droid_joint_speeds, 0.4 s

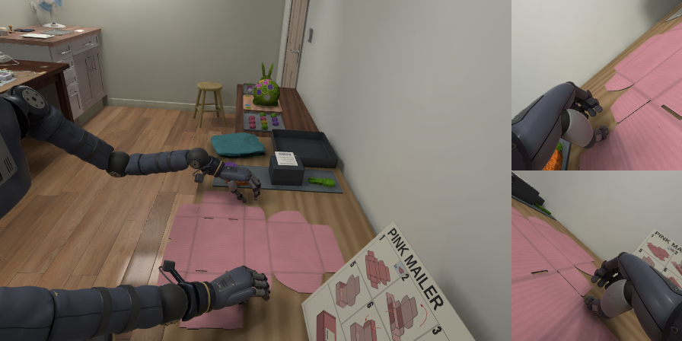R joints 88 38 -121 76 128 17 -27, 735 -163 805, 52 28 -81, 72 38 59, 25, tips 15 28 124, 21 67 125, 4 67 125, -12 68 122, -27 70 110. L joints 37 23 -21 80 21 -44 11, 741 233 804, 47 -6 -88, -87 12 -47, 26, tips 15 -26 124, 21 -67 126, 4 -67 126, -12 -68 122, -27 -70 109. Torso joints 581. Base. Camera 670 -665 1428, 8 86 -50, 100 -4 8

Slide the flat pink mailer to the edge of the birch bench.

[0.16, 0.16, -0.23, 0.43, 0.28, 0.25, -0.26, 0.71, 0.000, 0.000, 0.000, 0.000, 0.000, 0.000, 0.000, 0.000, 0.000, 0.000, 0.000, 0.000, 0.000, 0.000, 0.000, -0.25, 0.07, 0.07, 0.41, -0.10, -0.15, 0.13, 0.69, 0.000, 0.000, 0.000, 0.000, 0.000, 0.000, 0.000, 0.000, 0.000, 0.000, 0.000, 0.000, 0.000, 0.000, 0.000, 0.000, 0.000, 0.000, 0.000]
